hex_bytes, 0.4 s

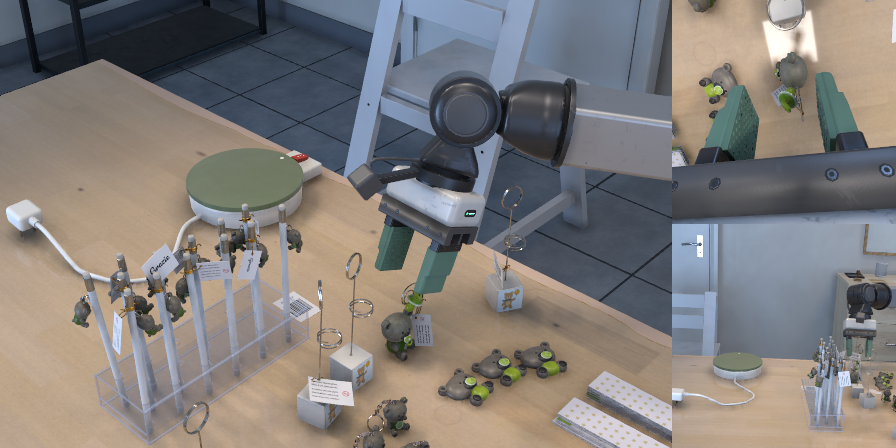R 68 637 879, -30 91 -27, -68 -1 73, 48. Camera 748, -1 55 84, 100 2 0

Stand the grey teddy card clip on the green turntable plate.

6CA8089448517FC7517E7
